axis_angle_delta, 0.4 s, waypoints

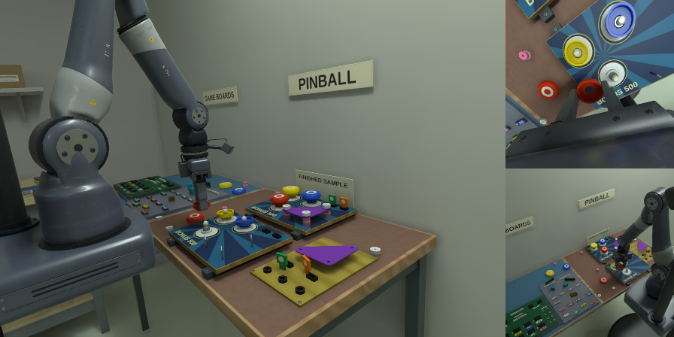R 330 38 74, 0 0 -100, -26 -97 0, 43. Base. Camera 8 -665 312, 56 80 -21, 80 -59 -9

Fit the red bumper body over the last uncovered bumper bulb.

position: -1.8 -4.8 -0.9; rotation: -0.01 0.01 1.00 13.8; gripper: 3.3
base: 0.0 0.0 0.0
